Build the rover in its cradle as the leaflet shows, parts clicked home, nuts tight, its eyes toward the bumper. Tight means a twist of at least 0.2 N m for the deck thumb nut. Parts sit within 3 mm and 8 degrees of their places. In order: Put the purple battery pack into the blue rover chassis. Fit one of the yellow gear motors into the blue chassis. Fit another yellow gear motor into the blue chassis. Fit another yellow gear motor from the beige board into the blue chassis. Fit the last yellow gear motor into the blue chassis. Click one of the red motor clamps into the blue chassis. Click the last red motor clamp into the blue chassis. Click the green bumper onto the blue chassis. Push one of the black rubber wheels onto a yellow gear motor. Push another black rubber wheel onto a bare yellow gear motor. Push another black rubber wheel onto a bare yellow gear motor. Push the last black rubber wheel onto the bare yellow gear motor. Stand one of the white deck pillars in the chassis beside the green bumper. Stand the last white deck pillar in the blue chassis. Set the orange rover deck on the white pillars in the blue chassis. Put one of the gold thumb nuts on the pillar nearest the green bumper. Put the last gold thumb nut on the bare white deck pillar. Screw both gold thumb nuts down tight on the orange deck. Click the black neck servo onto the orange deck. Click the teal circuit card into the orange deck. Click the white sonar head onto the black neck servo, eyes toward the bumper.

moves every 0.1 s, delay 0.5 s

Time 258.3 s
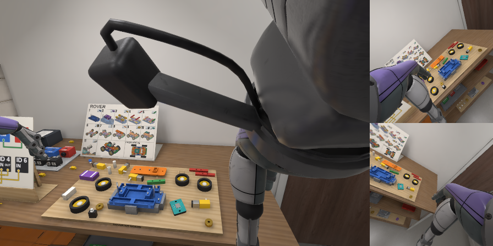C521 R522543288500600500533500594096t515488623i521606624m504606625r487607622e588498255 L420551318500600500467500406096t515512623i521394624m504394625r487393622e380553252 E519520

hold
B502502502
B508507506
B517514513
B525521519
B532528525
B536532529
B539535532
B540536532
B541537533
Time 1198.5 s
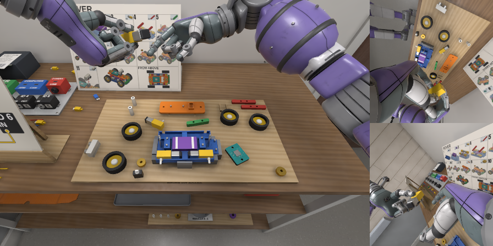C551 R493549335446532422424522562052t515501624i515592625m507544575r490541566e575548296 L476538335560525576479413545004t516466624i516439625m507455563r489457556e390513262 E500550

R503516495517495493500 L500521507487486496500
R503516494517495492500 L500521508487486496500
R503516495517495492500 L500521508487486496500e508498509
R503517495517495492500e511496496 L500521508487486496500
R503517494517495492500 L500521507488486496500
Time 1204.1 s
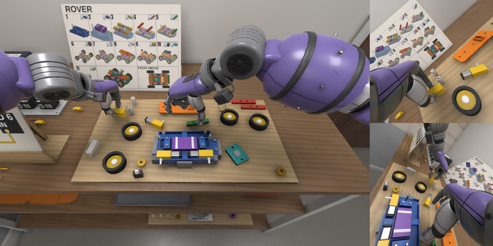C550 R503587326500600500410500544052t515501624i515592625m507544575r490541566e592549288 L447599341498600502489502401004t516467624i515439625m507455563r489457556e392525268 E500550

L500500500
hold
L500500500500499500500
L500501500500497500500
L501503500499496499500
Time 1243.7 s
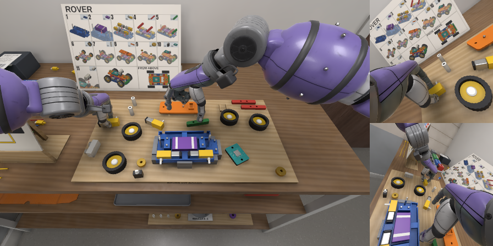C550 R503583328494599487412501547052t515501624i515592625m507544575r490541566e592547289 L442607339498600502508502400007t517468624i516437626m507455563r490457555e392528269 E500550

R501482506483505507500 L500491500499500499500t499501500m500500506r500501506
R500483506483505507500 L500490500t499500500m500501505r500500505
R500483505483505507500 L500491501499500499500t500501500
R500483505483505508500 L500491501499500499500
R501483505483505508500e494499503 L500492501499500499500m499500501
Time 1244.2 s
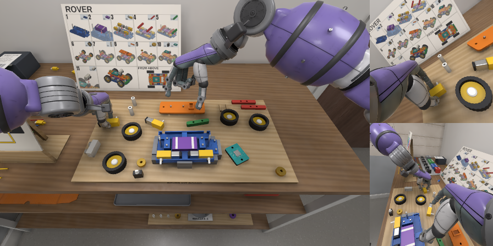C551 R502572330477587457416505555052t515501624i515592625m507544575r490541566e587546291 L441606339498600502508502400016t516474624i515431625m507456568r490459560e392526268 E500550

R501484505483505508500e495498503 L501495500
R500483505483505507500
R500484505483505507500
R500484505484505508500
R500484504483505508500
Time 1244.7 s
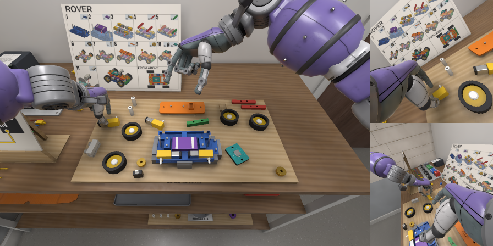C551 R502562332462566436420512559052t515501624i515592625m507544575r490541566e584546293 L441601339499600500508500400017t515476624i515431626m507457573r490460566e391524267 E500550

R500483504483505508500
R500483504483505507500
R500484504483505507500
R500485503483505508500
R500486504483505508500
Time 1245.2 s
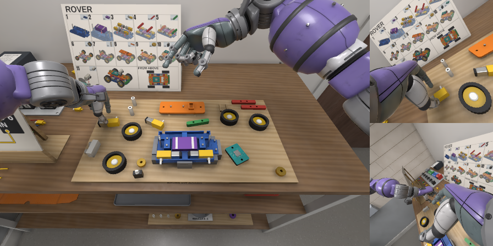C551 R501553334448539424424519562052t515501624i515592625m507544575r490541566e581547294 L442600339500600500508500400017t515476624i515431626m506457574r490460566e391524267 E500550

R500488505484505507500
R499492506484505507500
R498498507486504507500
R498504507489503506500
R499504505493502503500
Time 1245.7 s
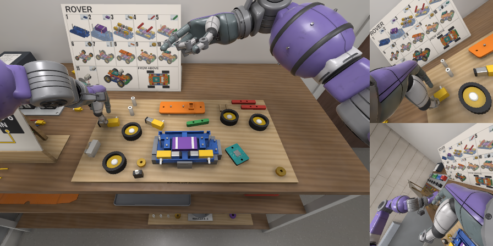C551 R501543336438506422426528561052t515501624i515592625m507544575r490541566e581550293 L442600339500600500508500400017t515476624i515431626m506457574r490460566e391524267 E500550

hold
hold
hold
L500507500500498500500
L500514500500496499500t500497500i500504500
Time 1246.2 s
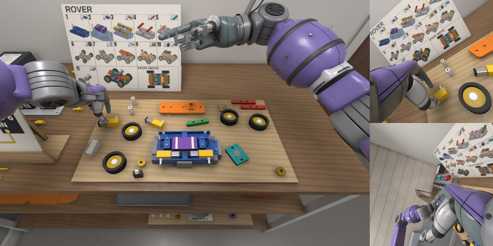C551 R500540340434481428427535558052t515501624i515592625m507544575r490541566e579555292 L442600339500600500508500400017t515476624i515431626m506457574r490460566e391524267 E500550

L500518499500496499500t500495500i500506500
L500515500t500495500
L500509500t499495500i500506500
L500503500t499496500i500506500
Lt500496500i501506500
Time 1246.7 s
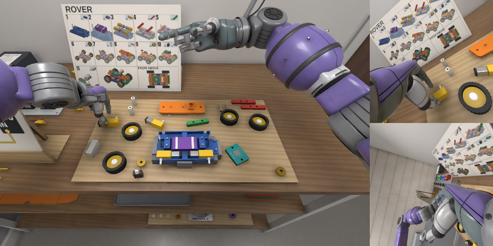C550 R500540340433480428427535558052t515501624i515592625m507544575r490541566e579555292 L442603339500600500511500401016t515475624i515432626m506457574r490460566e392526268 E500550

Lt501495499i501506498
Lt502484495i503516494m500500498r500500498
Lt503474490i504525489m501500497r500500497
R497501500 L500499500t503472488i505527487
R485502502 L501490500500503502500t503472488i504528487m500500497r500500497
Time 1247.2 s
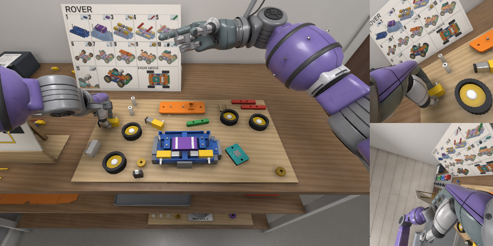C550 R500540340433480428427535558052t515501624i515592625m507544575r490541566e579555292 L442607339500600500512500401007t515470625i515439626m506457574r490460566e392528269 E500550

R473504504 L503481499500507503500m500500497r500500497
R469505501 L505479499499511505500m500500497e500485499
R474506497 L507483498498515507500m500500497r500499497
R486505497 L509485498498517508500
R495502498 L509486497499518508500m500500497r500499497
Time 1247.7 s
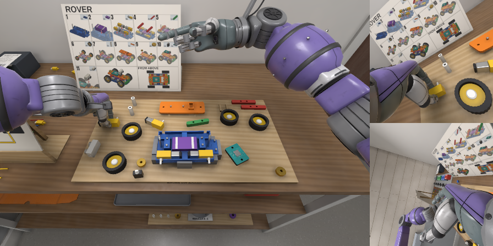C550 R498540340433480428427535558052t515501624i515592625m507544575r490541566e578555293 L442606339499600500511500401004t515468624i516440626m507457571r490460563e392527269 E500550

L509486497499518508500e501494500
L508487497498518508500e501498501
L508487497499517508500t504473489m500499498r500499499e502495501
L508486497500517508500
L508487497500517508500
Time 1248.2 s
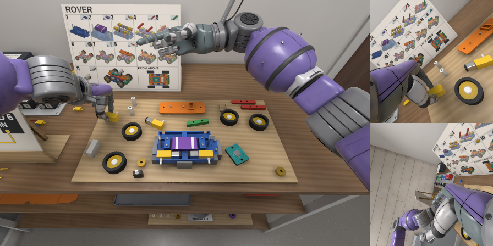C551 R487543340433480428427535558052t515501624i515592625m507544575r490541566e572557294 L445597338487599500485498401004t515467624i516440626m506457566r490459558e393521269 E500550

L507485497501517509500
L506486496503517509500
L506485497505517508500
L506485497505517508500
L506486496505517508500
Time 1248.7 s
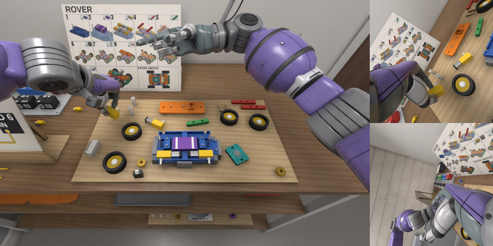C551 R487543340433480428427535558052t515501624i515592625m507544575r490541566e572557294 L448590337475597504458493410005t515468624i516440626m507456564r490458557e393519269 E500550

L505486496505517508500e497501495
L505486497506517508500
R500500500 L505487496506517508500
L505486497506516508500
L505486496505516508500
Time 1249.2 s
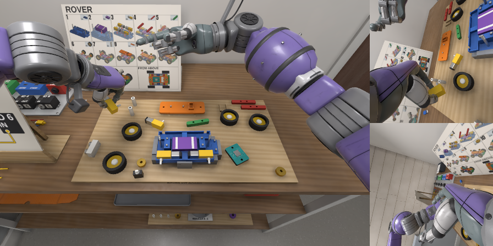C550 R487542340433480428427535558052t515501624i515592625m507544575r490541566e572557294 L451583336463591520434490426005t515468624i516440626m507456564r490458557e393515268 E500550

L505486497505516507500
L504487497505516507500t505473489m500499499r500499499e495502493
L504486497506517508500e495503493
L504487496506517508500
L504486496506517508500
